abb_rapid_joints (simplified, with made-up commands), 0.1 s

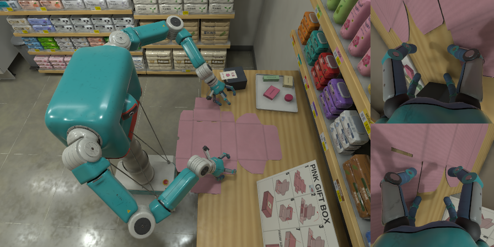R joints 36 41 -41 102 -142 61 -101, 547 -178 895, 58 31 -76, 77 -50 39, 80, tips 0 -47 123, 47 0 123, 0 47 123, -44 0 123. L joints 64 57 -82 100 -140 41 -83, 572 225 896, 61 -23 -76, -78 -36 -52, 79, tips 0 46 123, 46 0 123, 0 -46 123, -46 0 123. Torso joints 494. Base. Camera 430 -581 1891, -7 54 -84, 100 6 -5
T_ROB_R: MoveAbsJ [35.8,40.6,-41.4,102.5,-142.5,61.4,-101.1], v10, fine, tool0;
T_ROB_R: g_MoveTo 79.9;
T_ROB_R: Set_thumb [0.0,-46.7,123.3];
T_ROB_R: Set_index [46.6,0.0,123.0];
T_ROB_R: Set_middle [0.0,46.6,123.0];
T_ROB_R: Set_ring [-44.5,0.0,123.2];
T_ROB_L: MoveAbsJ [63.8,57.2,-82.3,99.5,-139.6,40.7,-83.5], v10, fine, tool0;
T_ROB_L: g_MoveTo 78.9;
T_ROB_L: Set_thumb [0.0,46.0,123.2];
T_ROB_L: Set_index [46.4,0.0,123.0];
T_ROB_L: Set_middle [0.0,-46.3,123.0];
T_ROB_L: Set_ring [-46.4,0.0,123.0];
Set_torso [493.6];
Set_base [0.0,0.0,0.0];

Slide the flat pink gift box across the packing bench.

T_ROB_R: MoveAbsJ [38.9,41.7,-40.3,101.0,-138.3,62.6,-102.3], v150, fine, tool0;
T_ROB_R: g_MoveTo 80.2;
T_ROB_R: Set_thumb [0.0,-47.2,123.2];
T_ROB_R: Set_index [46.3,0.0,123.2];
T_ROB_R: Set_middle [0.0,46.3,123.2];
T_ROB_R: Set_ring [-59.7,0.0,122.0];
T_ROB_L: MoveAbsJ [66.0,58.4,-81.9,102.0,-137.1,43.0,-83.9], v100, fine, tool0;
T_ROB_L: g_MoveTo 91.3;
T_ROB_L: Set_thumb [0.0,58.0,122.2];
T_ROB_L: Set_index [46.3,0.0,123.5];
T_ROB_L: Set_middle [0.0,-46.3,123.5];
T_ROB_L: Set_ring [-46.3,0.0,123.5];
Set_base [-0.1,0.0,0.0];
